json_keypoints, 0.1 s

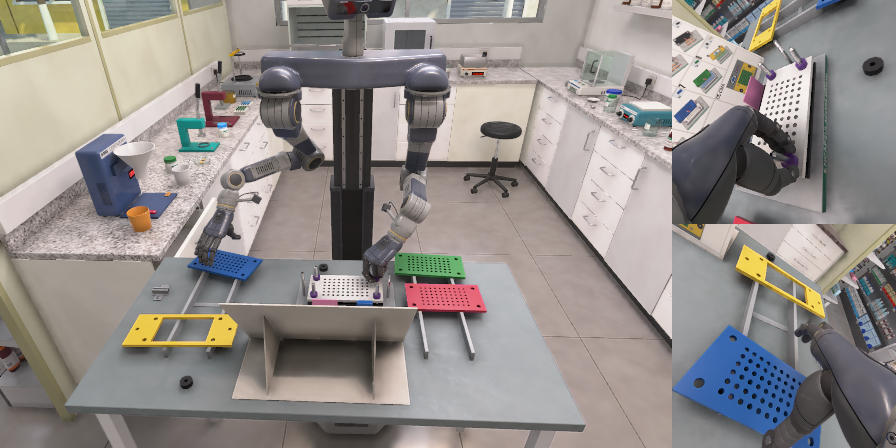R 200 -411 76, 5 -1 -100, 95 -31 5, 96, tips 15 -36 106, 21 130 107, 4 130 108, -13 131 104, -31 125 84. L 302 69 68, 1 0 -100, -50 87 -1, 14, tips 16 -29 125, 23 -57 125, 7 -59 125, -10 -43 56, -22 -42 51. Base. Camera 1283 -4 854, -85 -4 -52, -3 100 -2
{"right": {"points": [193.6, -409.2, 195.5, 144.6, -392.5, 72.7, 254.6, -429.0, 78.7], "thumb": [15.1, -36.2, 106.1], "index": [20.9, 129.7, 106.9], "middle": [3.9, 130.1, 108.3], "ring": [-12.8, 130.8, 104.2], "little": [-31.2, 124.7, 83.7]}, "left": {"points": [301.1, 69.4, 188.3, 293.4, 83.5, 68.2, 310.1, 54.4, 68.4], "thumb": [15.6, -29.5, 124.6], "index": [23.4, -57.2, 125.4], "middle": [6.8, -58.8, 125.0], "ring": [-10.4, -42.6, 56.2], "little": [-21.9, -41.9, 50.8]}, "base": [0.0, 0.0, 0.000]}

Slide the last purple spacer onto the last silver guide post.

{"right": {"points": [194.6, -407.6, 191.7, 145.7, -390.9, 68.9, 255.6, -427.4, 74.9], "thumb": [15.1, -32.1, 109.3], "index": [20.9, 127.1, 108.6], "middle": [4.0, 129.2, 109.3], "ring": [-12.8, 125.7, 108.8], "little": [-29.1, 121.2, 87.8]}, "left": {"points": [300.5, 69.8, 186.7, 296.1, 78.2, 66.6, 306.3, 60.3, 66.7], "thumb": [15.6, -31.4, 124.2], "index": [23.4, -56.7, 124.9], "middle": [6.7, -58.3, 124.5], "ring": [-10.6, -42.8, 56.2], "little": [-21.2, -41.1, 51.4]}}
